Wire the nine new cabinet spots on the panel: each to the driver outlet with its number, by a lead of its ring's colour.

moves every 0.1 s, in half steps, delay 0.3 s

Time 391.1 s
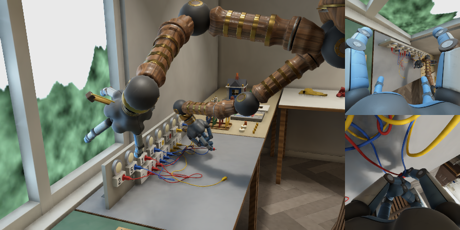C517 R547674664557582498582443495000t500518654i514500678m500476610r487500678e581594594 L458578487466551579453418533195t500610679i610500679m500390679r390500679e520501519

R502498500t500505493i487500494r513500494
Rt500505492i481499488r519499488
Rt500505493
Ri481500488
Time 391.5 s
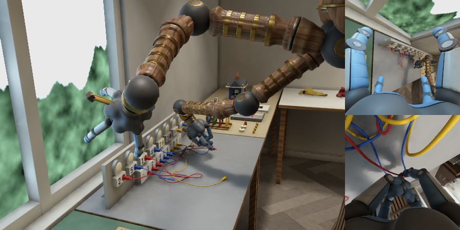C517 R547674664557582497582443495000t500517653i514500678m500476610r487500678e581594594 L458578487466551579453418533195t500610679i610500679m500390679r390500679e520501519

Rr518500488
Rt500504496
hold
hold
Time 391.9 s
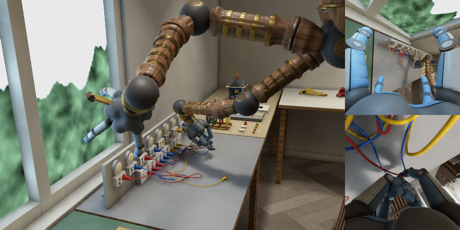C517 R547673664557582497582443495000t500519650i514500678m500476610r487500678e581594594 L458578487466551579453418533195t500610679i610500679m500390679r390500679e520501519

hold
R496476502500494500500
R486450502498486500500e486482492
R474422501498474500500e473466473
R466408499500462500500e467456455
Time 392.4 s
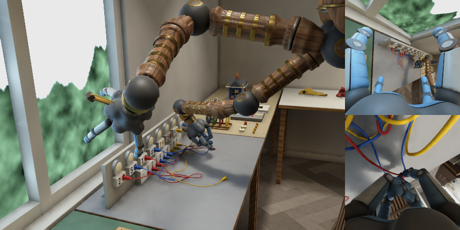C517 R547673664557582497582443495000t500518651i513500678m500475609r487500678e581594594 L458578487466551579453418533195t500610679i610500679m500390679r390500679e520501519

R468426497500452500500e480470447
R474456497500444498500e502498448
R482482497500442498500e522524453
R484494497502442500500e534534455
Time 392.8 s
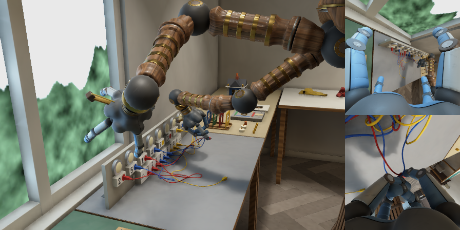C517 R540656664555583510581444516000t500518650i513500678m500476610r487500678e577589586 L458578487466551579453418533195t500610679i610500679m500390679r390500679e520501519

R486498500502440500500e541540457
R488498498500440500500e543542461
R488498498500442500500e547542466
R488496500502442500500
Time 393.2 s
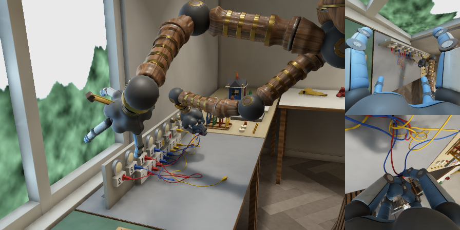C517 R535652664546582534566443549000t500518650i513500678m500476610r487500678e581593574 L458578487466551579453418533195t500610679i610500679m500390679r390500679e520501519

R488496500502442500500e558550488
R490498500500442500500e562552498
R490498502500442502500
R490498504500442502500
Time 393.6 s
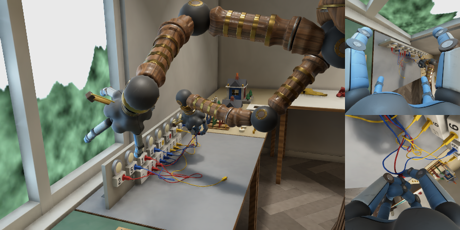C517 R531652664526582551537443573000t500518651i513500678m500475609r487500678e593603565 L458578487466551579453418533195t500610679i610500679m500390679r390500679e520501519

R490498504500442500500
R488498504498444500500
R488498504498442500500
R490498504500442502500
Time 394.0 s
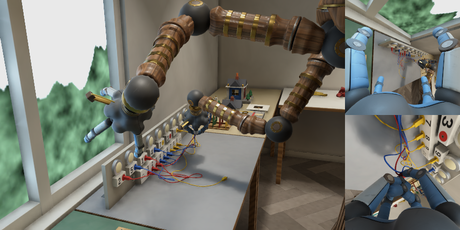C517 R527651665501582557502443582000t500518650i513500678m500476610r487500678e608615565 L458578487466551579453418533195t500610679i610500679m500390679r390500679e520501519

R490498506500442502500e541526529
R490498508498442502500
R488498508498442502500
R488498508500442502500
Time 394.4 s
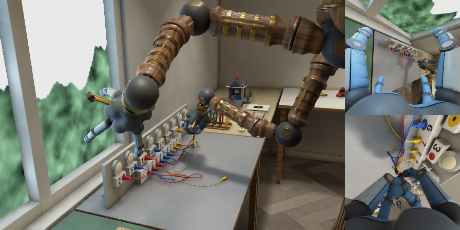C517 R523651665477582552466443574000t500518650i513500678m500476610r487500678e621623570 L458578487466551579453418533195t500610679i610500679m500390679r390500679e520501519

R488498508500442502500
R486502510498444500500
R471522517498454500500
R457538523498468502500
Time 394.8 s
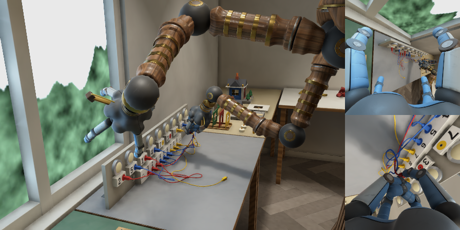C517 R519651666456582537437443552000t500518651i513500678m500475609r487500678e628627578 L458578487466551579453418533195t500610679i610500679m500390679r390500679e520501519

R459534519498484502500e452480508
R470520513e460482501
R484508507
R494500506
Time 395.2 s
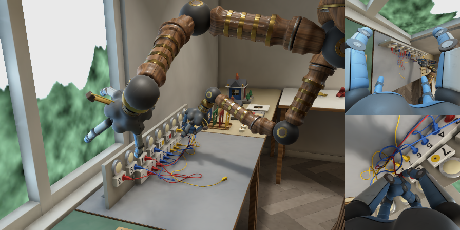C517 R511656669447582521424443531000t500518650i513500678m500476610r487500678e623625584 L458578487466551579453418533195t500610679i610500679m500390679r390500679e520501519

hold
hold
hold
hold
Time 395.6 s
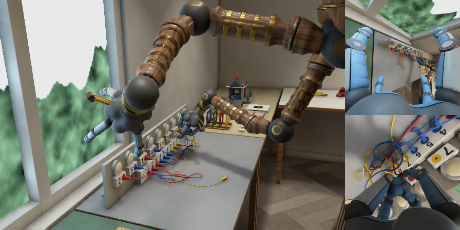C517 R507658670447582521424443531000t500518650i513500678m500476610r487500678e617623584 L458578487466551579453418533195t500610679i610500679m500390679r390500679e520501519

hold
R494502504507496518500
R486504508515492535500
R484502509511496526500
R482498511
R480498507
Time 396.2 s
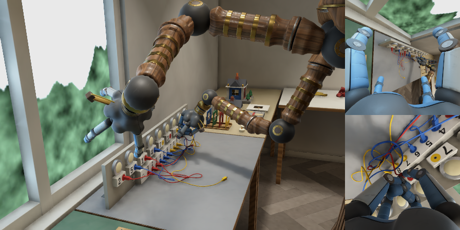C517 R506658670445581521425441530000t500518651i513500678m500476610r487500678e621625584 L458578487466551579453418533195t500610679i610500679m500390679r390500679e520501519

R484500507
R488498508
R490498506
R490500506
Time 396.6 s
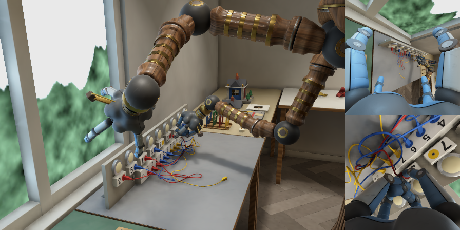C517 R501658672433571524434429524000t500518650i513500678m500476610r487500678e623626585 L458578487466551579453418533195t500610679i610500679m500390679r390500679e520501519

R490500506
R492500504
hold
hold
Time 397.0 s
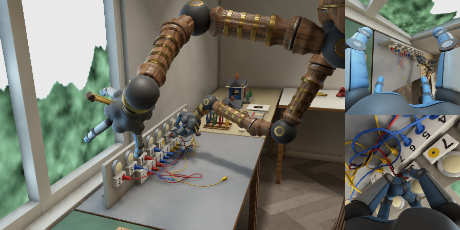C517 R498658673433571524434429524000t500518651i513498678m500476610r487498677e620625585 L458578487466551579453418533195t500610679i610500679m500390679r390500679e520501519

hold
Rt500505495i504501499r496501499
Rt500505495i509500501r491500501
Ri509500500r491500500
